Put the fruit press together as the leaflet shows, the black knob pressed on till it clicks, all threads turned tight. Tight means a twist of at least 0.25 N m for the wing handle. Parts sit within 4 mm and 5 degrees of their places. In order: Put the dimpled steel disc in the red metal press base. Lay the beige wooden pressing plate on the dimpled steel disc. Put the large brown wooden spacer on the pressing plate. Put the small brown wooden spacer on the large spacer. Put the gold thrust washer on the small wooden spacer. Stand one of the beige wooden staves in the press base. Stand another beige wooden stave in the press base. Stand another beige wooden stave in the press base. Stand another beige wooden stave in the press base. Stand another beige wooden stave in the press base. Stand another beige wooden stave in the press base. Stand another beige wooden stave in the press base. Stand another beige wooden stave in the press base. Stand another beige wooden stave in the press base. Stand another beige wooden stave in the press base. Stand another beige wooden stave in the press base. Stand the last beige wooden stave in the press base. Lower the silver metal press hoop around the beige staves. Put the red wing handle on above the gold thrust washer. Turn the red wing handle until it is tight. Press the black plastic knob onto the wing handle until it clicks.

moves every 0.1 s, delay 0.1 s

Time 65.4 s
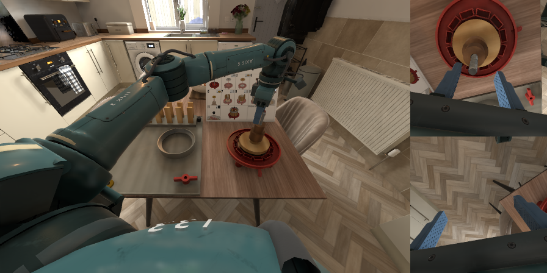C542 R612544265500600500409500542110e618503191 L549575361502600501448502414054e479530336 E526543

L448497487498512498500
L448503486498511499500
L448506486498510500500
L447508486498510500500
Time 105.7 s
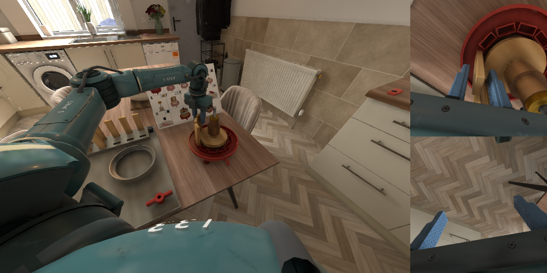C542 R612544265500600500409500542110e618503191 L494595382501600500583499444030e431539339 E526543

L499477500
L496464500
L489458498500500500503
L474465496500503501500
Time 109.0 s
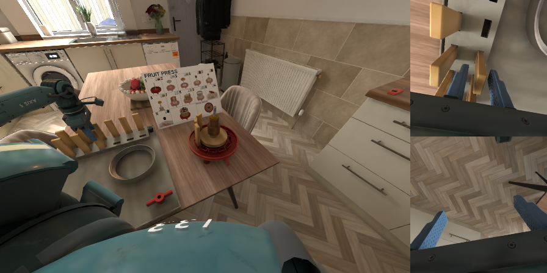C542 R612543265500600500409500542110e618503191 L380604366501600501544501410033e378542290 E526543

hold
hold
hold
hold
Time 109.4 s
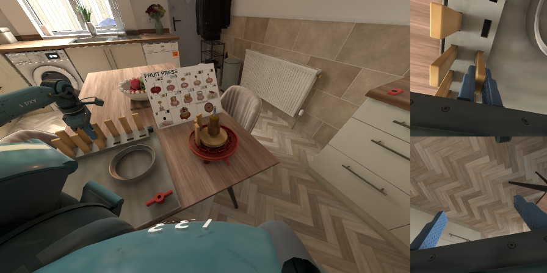C542 R612543265500600500409500542110e618503191 L380604366501600501544501410011e378542290 E526543

L500494500
L500483500
L508474502
L521469507
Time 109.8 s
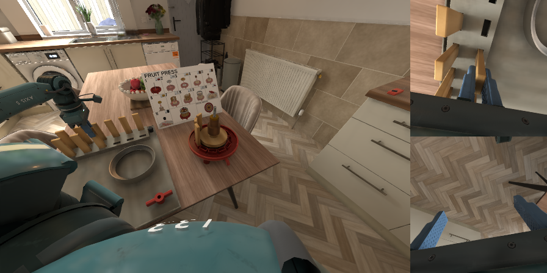C542 R612543265500600500409500542110e618503191 L380599366501600501544501410011e378542289 E526543

L535473511
L546482514
L551490516
L552494517
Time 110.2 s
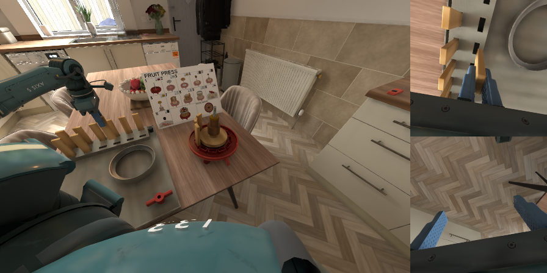C542 R612543265500600500409500542110e618503191 L396589371500600501544501410011e380541295 E526543

L552495516
L553495516
Re500499500 L553496516e521493530
L552496516e524491531
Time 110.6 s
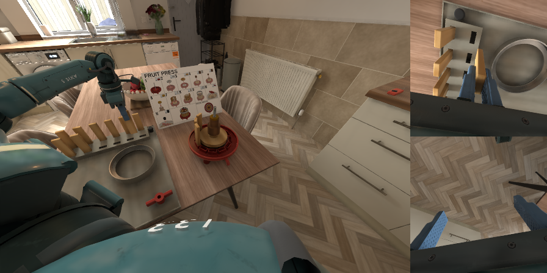C542 R612543265500600500409500542110e618503191 L420587378501600501544500410011e386539307 E526543

L552495517
L552496516
L552496516
L552495516
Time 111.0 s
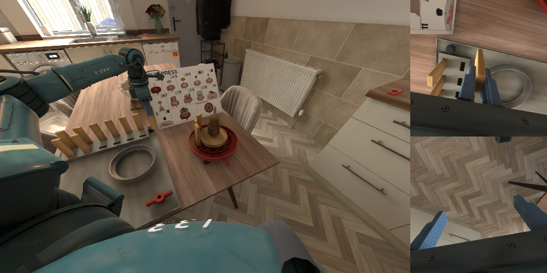C542 R612544265500600500409500542110e618503191 L442585385501600501544500410011e398536321 E526543

L552496516
L552496517
L553496516
L553496515
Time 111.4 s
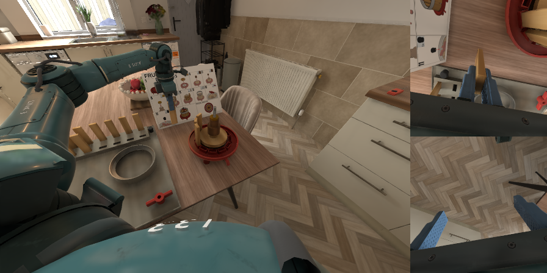C542 R612544265500600500409500542110e618503191 L466583392501600500544500410011e414535333 E526543

L553498512
L554500509
L551505500
L545510489e527500504
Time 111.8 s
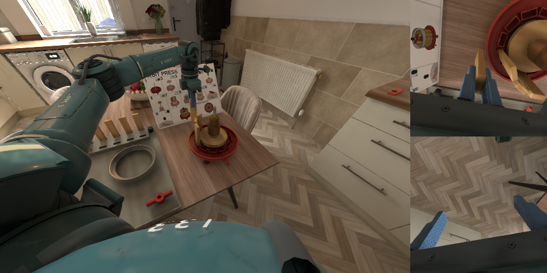C542 R612544265500600500409500542110e618503191 L489583396501600500544500410011e435534340 E526543

L532513483
L519511482
L508508487
L502503494
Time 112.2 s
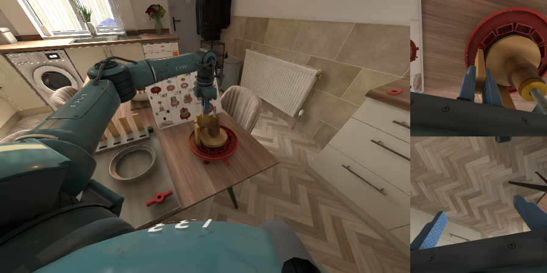C542 R612544265500600500409500542110e618503191 L502588390501600501543500410011e443535341 E526543

hold
hold
hold
L499504501
L499508501500500501500
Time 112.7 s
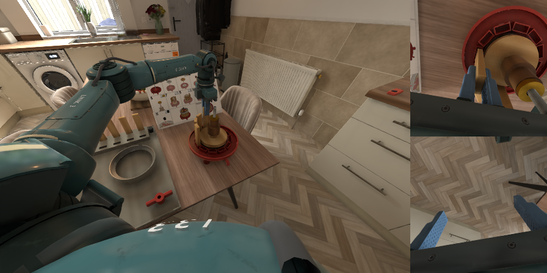C542 R612544265500600500409500542110e618503191 L502589389501600501544500410011e442535341 E526543

L499510501
L500510500
L499510500
L499510500
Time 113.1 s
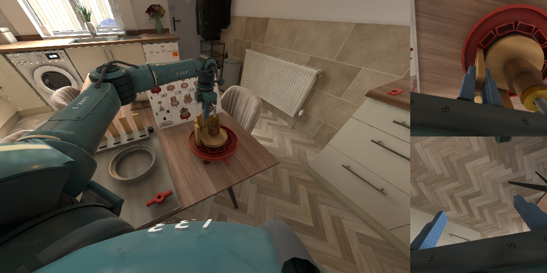C542 R612544265500600500409500542110e618503191 L501593389500600501543500410011e442537341 E526543

L500506500
L500502500
hold
hold
L500501500500500500519
